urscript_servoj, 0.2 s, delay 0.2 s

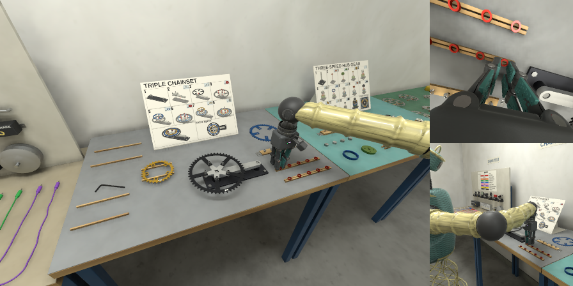R joints 101 50 81 108 -84 -87 35, 715 -217 876, 0 0 -100, -38 92 0, 14. Torso joints 520. Base. Camera 137 4 1384, 81 5 -59, 6 -100 0
servoj([1.7546, 0.8806, 1.4129, 1.8888, -1.4649, -1.5211, 0.6039])
rq_move(222)
set_torso([0.520])
set_base([0.000, 0.000, 0.0000])

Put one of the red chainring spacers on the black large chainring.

servoj([1.7973, 0.8681, 1.4365, 1.8910, -1.4214, -1.5631, 0.6199])
rq_move(232)
